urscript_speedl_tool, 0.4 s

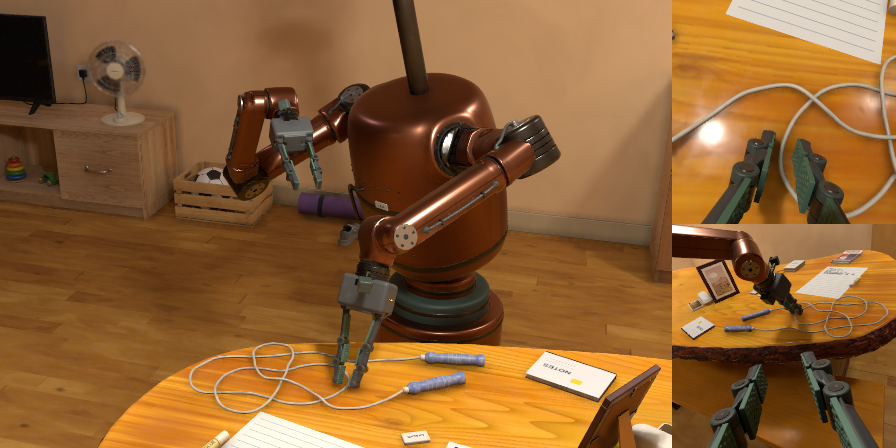R -65 676 1858, 25 43 -87, -96 -1 -29, 40. L 26 888 1385, -24 86 -46, -89 0 45, 22. Camera 1663, 0 39 92, 100 0 0

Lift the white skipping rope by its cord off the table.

speedl(in_tool([0.000, 0.000, 0.000, 0.00, 0.00, 0.00]), a=5) # right
rq_move(182) # right
speedl(in_tool([0.001, -0.002, -0.001, 0.00, 0.00, 0.00]), a=5) # left
rq_move(254) # left
